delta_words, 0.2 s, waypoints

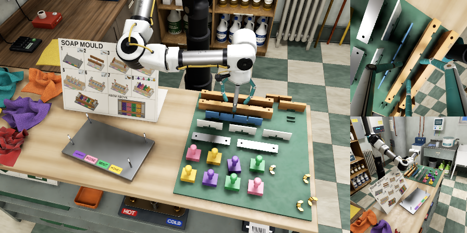R 184 864 774, 0 100 0, 24 0 97, 61, tips 0 -26 199, 37 21 199, -37 21 199. Base. Camera 914, -5 76 64, 100 6 0

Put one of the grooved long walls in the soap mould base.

R left 1 down 7 tipaway 0 open 1t500500500i500500500m499500501 B500500500
